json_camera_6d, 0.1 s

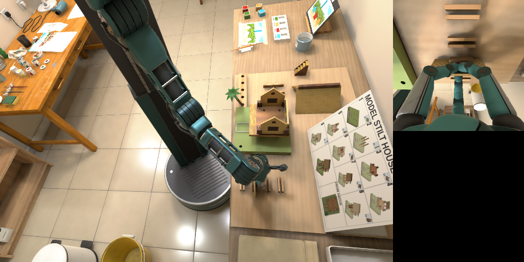R 235 190 918, 20 52 83, -58 75 -33, 2, tips 0 -8 151, 6 4 152, -12 7 153. Base. Camera 975, -20 -51 -83
{"arm": {"position": [0.235, 0.190, 0.918], "rotation": [0.793, 0.415, -0.445, -0.576, 0.749, -0.327], "gripper": 0.002, "thumb": [0.000, -0.008, 0.151], "index": [0.006, 0.004, 0.152], "middle": [-0.012, 0.007, 0.153]}, "base": [0.000, 0.000, 0.000]}

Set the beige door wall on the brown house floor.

{"arm": {"position": [0.229, 0.173, 0.895], "rotation": [0.788, 0.422, -0.448, -0.583, 0.746, -0.323], "gripper": 0.000, "thumb": [0.000, 0.001, 0.146], "index": [-0.008, -0.005, 0.142], "middle": [0.007, -0.004, 0.141]}, "base": [0.000, 0.000, 0.000]}
